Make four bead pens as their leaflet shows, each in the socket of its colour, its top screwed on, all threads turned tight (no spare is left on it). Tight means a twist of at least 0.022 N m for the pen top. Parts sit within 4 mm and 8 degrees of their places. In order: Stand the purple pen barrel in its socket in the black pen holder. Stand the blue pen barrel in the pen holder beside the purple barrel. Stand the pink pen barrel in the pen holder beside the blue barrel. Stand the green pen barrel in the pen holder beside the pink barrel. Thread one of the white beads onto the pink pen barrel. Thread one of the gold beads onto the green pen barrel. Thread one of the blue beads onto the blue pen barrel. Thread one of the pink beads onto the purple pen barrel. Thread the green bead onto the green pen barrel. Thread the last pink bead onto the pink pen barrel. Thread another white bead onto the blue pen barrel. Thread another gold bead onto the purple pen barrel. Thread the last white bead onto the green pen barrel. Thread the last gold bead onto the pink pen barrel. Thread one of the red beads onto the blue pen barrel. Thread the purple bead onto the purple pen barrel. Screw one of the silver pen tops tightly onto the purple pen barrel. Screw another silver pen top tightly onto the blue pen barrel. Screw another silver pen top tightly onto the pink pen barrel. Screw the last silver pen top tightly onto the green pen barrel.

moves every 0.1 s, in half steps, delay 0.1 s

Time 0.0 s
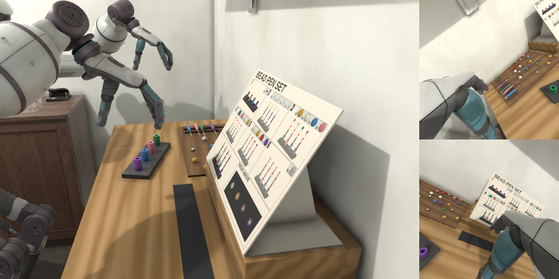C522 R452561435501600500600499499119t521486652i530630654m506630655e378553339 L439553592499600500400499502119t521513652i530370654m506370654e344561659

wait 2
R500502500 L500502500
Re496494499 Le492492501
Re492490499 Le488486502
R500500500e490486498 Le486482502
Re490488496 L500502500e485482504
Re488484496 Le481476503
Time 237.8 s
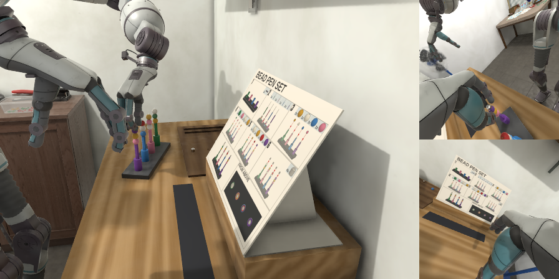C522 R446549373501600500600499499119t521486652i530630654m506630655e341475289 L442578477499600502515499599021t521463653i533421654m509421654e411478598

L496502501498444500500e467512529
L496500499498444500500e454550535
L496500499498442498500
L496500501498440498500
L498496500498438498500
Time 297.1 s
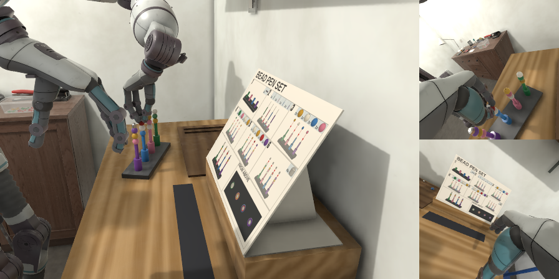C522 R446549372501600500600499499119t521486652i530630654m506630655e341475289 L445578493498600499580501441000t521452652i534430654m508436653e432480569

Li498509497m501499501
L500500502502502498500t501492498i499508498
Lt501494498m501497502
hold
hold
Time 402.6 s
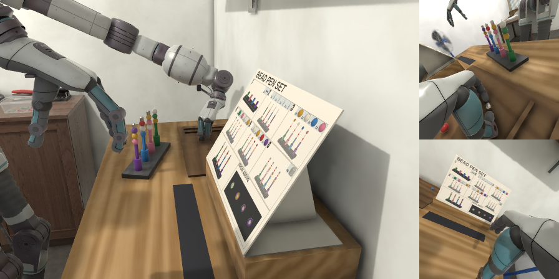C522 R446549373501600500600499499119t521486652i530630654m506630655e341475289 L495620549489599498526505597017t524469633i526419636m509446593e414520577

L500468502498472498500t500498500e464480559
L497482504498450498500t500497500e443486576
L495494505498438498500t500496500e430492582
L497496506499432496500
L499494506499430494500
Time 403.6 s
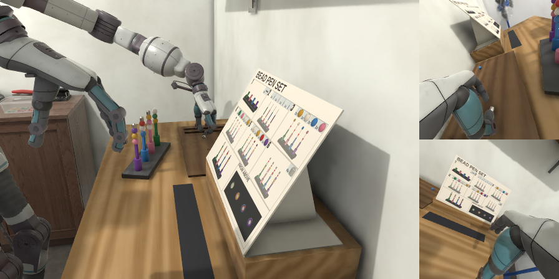C522 R446549373501600500600499499119t521486652i530630654m506630655e341475289 L495614550498600494435503576013t524465634i526419636m509446593e386509608

L500500500501460496500
L500498502501462496500
L498500500500464498500e490484511
L498498500500466498500e480508509
L498500498502468498500e473530506
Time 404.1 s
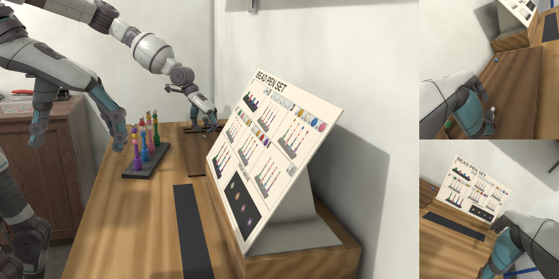C522 R446549373501600500600499499119t521486652i530630654m506630655e341475289 L495614550502600495413504549013t524465634i526419636m509446593e384503612

L498502502504464499500
L502500502504456499500
L502498502502452498500
L502500500502456498500e475550490
L502500502504462499500
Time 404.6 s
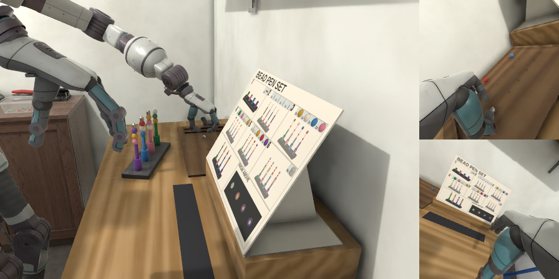C522 R446549373501600500600499499119t521486652i530630654m506630655e341475289 L495614551503600497401504515013t524465634i526419636m509446593e378514612

L500500502504474499500
L500500500
hold
hold
L500514502
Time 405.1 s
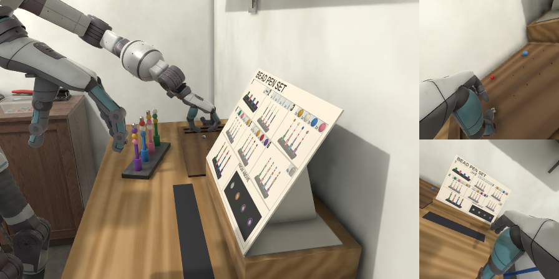C522 R446549373501600500600499499119t521486652i530630654m506630655e341475289 L495614551504600500400504500013t524465634i526419636m509446593e377517610

L498528502
L498530502
L500522500
L500518500
L498518500
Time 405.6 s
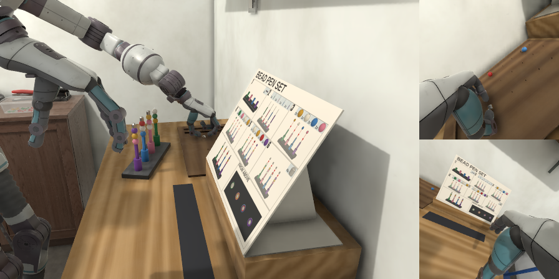C522 R446549373501600500600499499119t521486652i530630654m506630655e341475289 L495620551504600500400504500013t524465634i526419636m509446593e377520609

L500510500
Lt500499500
hold
hold
Li500502500
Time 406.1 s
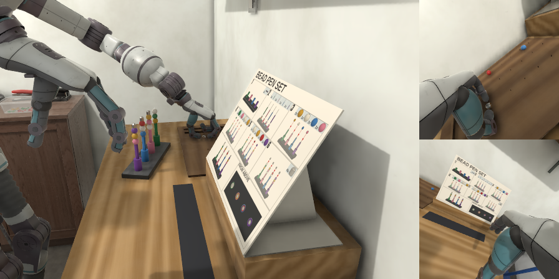C522 R446549373501600500600499499119t521486652i530630654m506630655e341475289 L495621551504600500400504500012t524465633i526419635m509446593e377521608

Lt500496500i500505500
hold
Li500505500
Li500505500
Lt500498500
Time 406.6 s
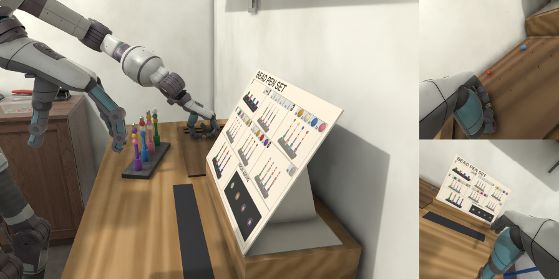C522 R446549373501600500600499499119t521486652i530630654m506630655e341475289 L495621551504600500400504500005t524461633i527425635m509446593e377521608

Lt500497500i500505500
Lt500497501i500504501
Lt500500501i500500501
Lt500499499i500500499m500500499
Lt501498498i501502498m500500496
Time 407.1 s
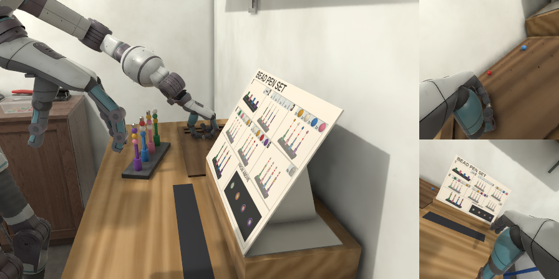C522 R446549373501600500600499499119t521486652i530630654m506630655e341475289 L495621551504600500400504500001t524459633i527429635m509446593e377521608

hold
Lt501497500i501503500m500500496
Li500503500m500500496
hold
L498502500t500497499i500503499m500500496
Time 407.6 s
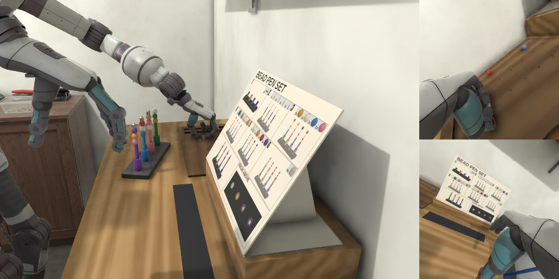C522 R446549373501600500600499499119t521486652i530630654m506630655e341475289 L495621551504600500400504500000t524458633i528430635m509446586e377521608

L500496500
L500488500m500500497
L500480500m500499497
L500478500502502498500
L506480501511510498500
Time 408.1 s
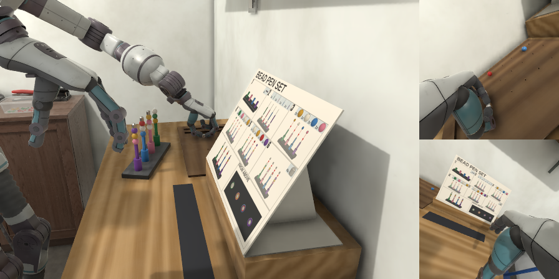C522 R446549373501600500600499499119t521486652i530630654m506630655e341475289 L495618551505600500400505500001t524458633i527430635m509445581e376519609

L514482498520520499500
L523488498531530497500
L529492499540538492500
L528498501545542487500e526494488
L530496501545542483500
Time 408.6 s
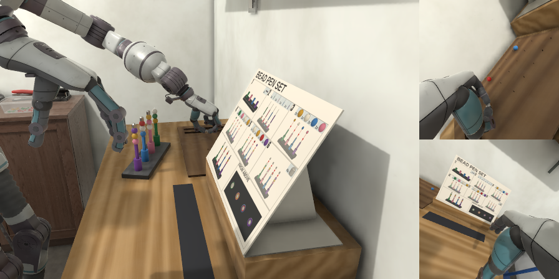C522 R446549373501600500600499499119t521486652i530630654m506630655e341475289 L500614552512596523404506526001t524458633i527430635m509445581e382517607

L526498502544544481500
L524500504542544479500
L525500506539544474500
L525500506535544469500
L525500508534542465500
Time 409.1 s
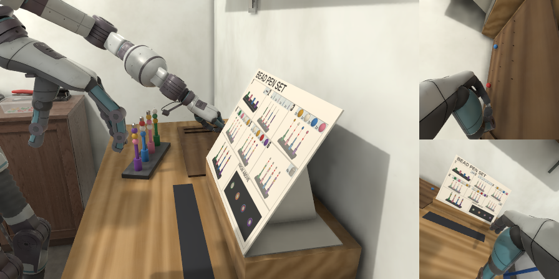C522 R446549373501600500600499499119t521486652i530630654m506630655e341475289 L509613554545577546423507564001t524458633i527430635m509445581e382520606

L525502510530542464500
L519510507524536467500e461550490
L515516509516528474500e460558483
L507522505509516485500
L501526504
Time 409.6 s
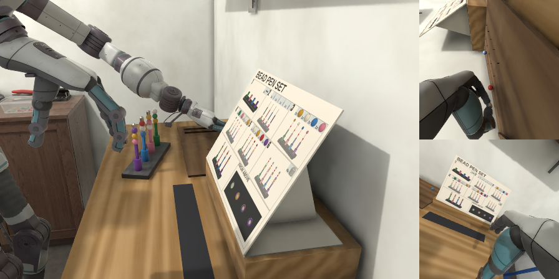C522 R446549373501600500600499499119t521486652i530630654m506630655e341475289 L516613555574552542447508585001t524458633i527430635m509445581e375529604

L500514500
hold
hold
hold
L500504500
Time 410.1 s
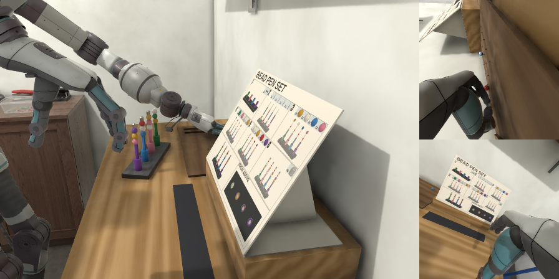C522 R446549373501600500600499499119t521486652i530630654m506630655e341475289 L516616556577550541449508586001t524458633i527430635m509445581e373534602

L500506500
L500508500
L500506500
L500506500
hold
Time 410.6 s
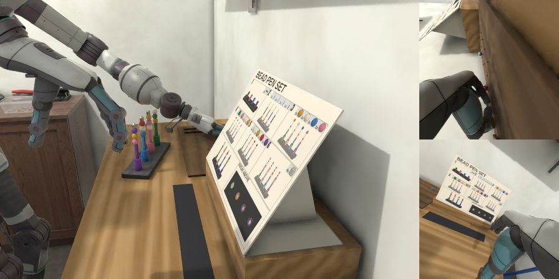C522 R446549373501600500600499499119t521486652i530630654m506630655e341475289 L516618556577550541449508586001t524458633i527430635m509445581e372535601

hold
Lt501498500
Lt500499500i500501500
Lt500501500i500499500
hold
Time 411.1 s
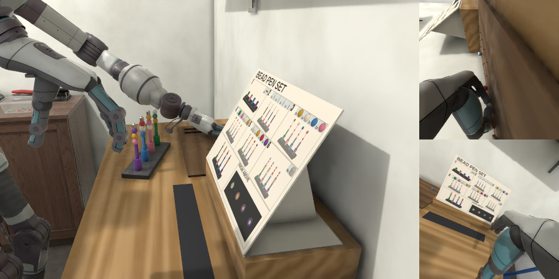C522 R446549373501600500600499499119t521486652i530630654m506630655e341475289 L516618556577550541449508586001t524458633i527429636m509445581e372535601

Lt500501500i500499500
Lt500501500i500499500
Lt500504500i499497500
Lt501507500i499491499m500501504
Lm500500507
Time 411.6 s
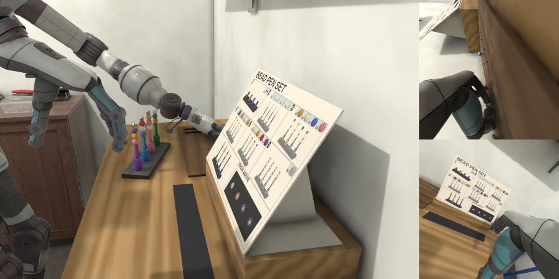C522 R446549373501600500600499499119t521486652i530630654m506630655e341475289 L516618556577550541449508586006t524462633i527426635m509445581e372535601

Lt500502500i499495500m500501509
Lm500500507
hold
Lm500500502
Lm500500502
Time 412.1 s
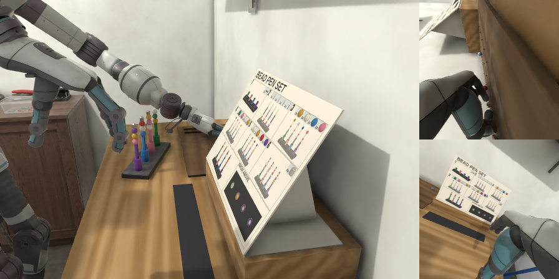C522 R446549373501600500600499499119t521486652i530630654m506630655e341475289 L516618556577550541449508586012t524465633i526419635m509446593e372535601

hold
L500496500
L500482500
L500466500500498500500
L502462498497488506500
L503468494492476513500
L503476494487462520500
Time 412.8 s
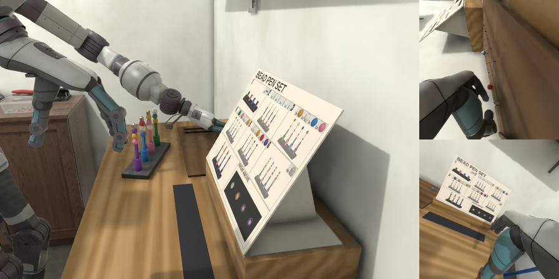C522 R446549373501600500600499499119t521486652i530630654m506630655e341475289 L516612555573552544444508583012t524465633i526419635m509446593e377528604

L503484494482452523500
L503488492478446525500e550482480
L501490494476446522500e547492475
L503488494474446520500e539500472
L503490496471444517500e533508469
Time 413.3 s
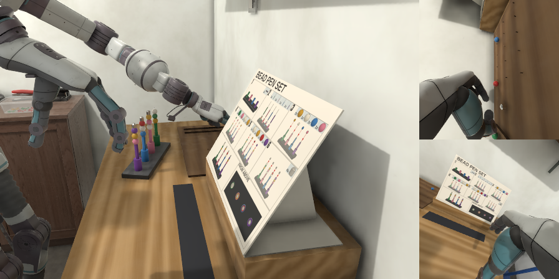C522 R446549373501600500600499499119t521486652i530630654m506630655e341475289 L515609555538573557414506550012t524465633i526419635m509446593e388524600

L504488499469444513500e529512470
L502490500470444511500e525514472
L502492500468446507500e521516473
L504488501469446503500e516514476
L502492502467444501500
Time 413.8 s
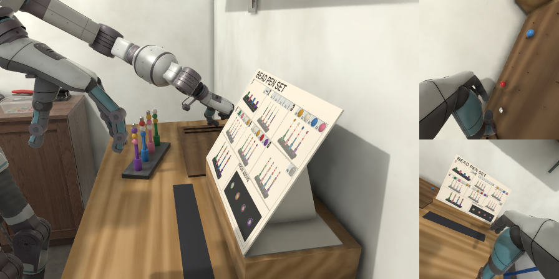C522 R446549373501600500600499499119t521486652i530630654m506630655e341475289 L514607555504590544400504502012t524465633i526419635m509446593e393527593

L497494504468444499500
L497490506469446493500
L497492504471448491500
L495494503471448489500
L493494503474450488500e491516494
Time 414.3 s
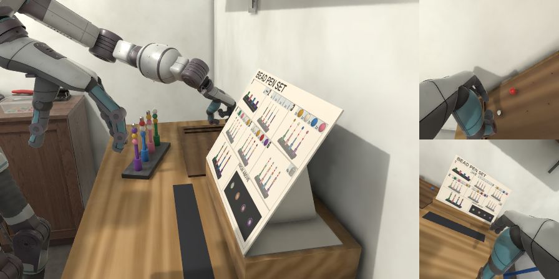C522 R446549373501600500600499499119t521486652i530630654m506630655e341475289 L513605554493599515412501453012t524465633i526419635m509446593e392532590

L494496501480458487500
L498496502487470490500
L498500500495484495500
hold
hold
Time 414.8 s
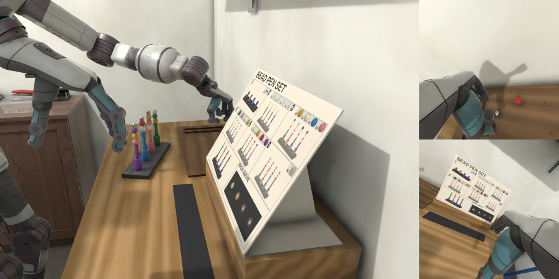C522 R446549373501600500600499499119t521486652i530630654m506630655e341475289 L512604554500600500428500430012t524465633i526419635m509446593e391535589

L500502502
hold
hold
Lt500501502i500498503m500500501
Lt501508510i500488512m499499513
Lt501524519i502471519m498488538
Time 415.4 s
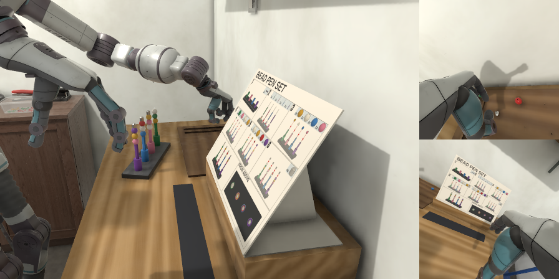C522 R446549373501600500600499499119t521486652i530630654m506630655e341475289 L512605554500600500428500430014t524466634i526417638m509446594e391535589

Lt500535518i503460514m499453555
Lt498535508i506468504m501429543
Lt498523500i507484498m502440519
Lt498511498m502472501
Lt499506499i502495499m501490500
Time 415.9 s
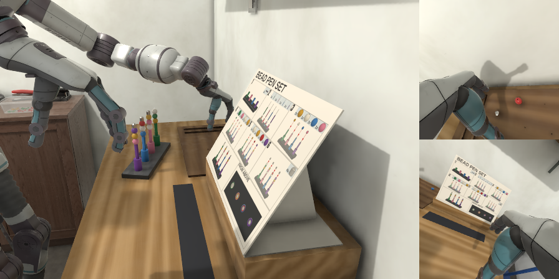C522 R446549373501600500600499499119t521486652i530630654m506630655e341475289 L512605554500600500428500430114t523510653i532375655m508375655e391535589

Lt499503499m500496500
hold
hold
L500518500t500495502i500506501m500504500
L500532500t500491502i500510501m500507500
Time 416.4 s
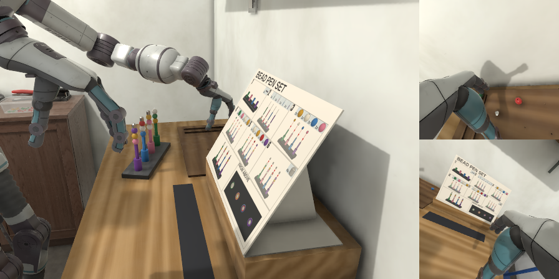C522 R446549373501600500600499499119t521486652i530630654m506630655e341475289 L512605554500600500428500430119t521514652i533370654m509370654e391535589

L498528498t500489501i500512500m500510500
Lt500489500i500510500m500510500
Lt500492500i500510500m500511500
Li500510500m500511500
Lt500498498i500510500m500511500
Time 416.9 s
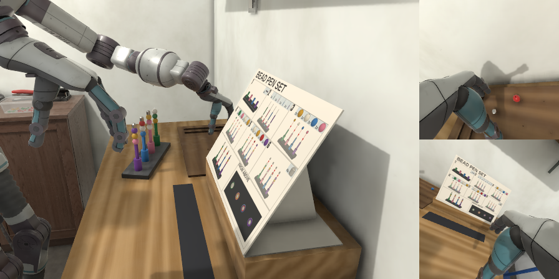C522 R446549373501600500600499499119t521486652i530630654m506630655e341475289 L512609554500600500428500430090t521498654i533389654m509386654e390536588

Lt500495499i500510500m500510500
Lt500491500i500510500m500510500
Lt500490500i500511500m500511500
Lt500489500i500511500m500511500
Lt500489500i500511500m500511500
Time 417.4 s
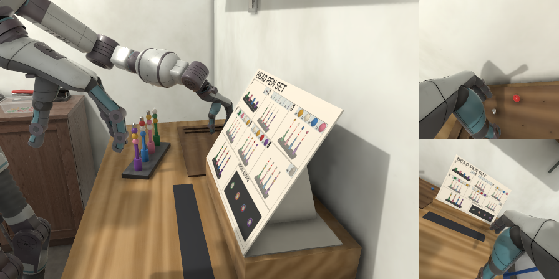C522 R446549373501600500600499499119t521486652i530630654m506630655e341475289 L512609554500600500428500430063t521488653i533406654m509403654e390536588

Lt500489500i500511500m500511500
Lt500490500i500505500m500511500
Lt500490500i500505500m500505500
Lt500490500m500504500
Lt500501500i500501500m500501500
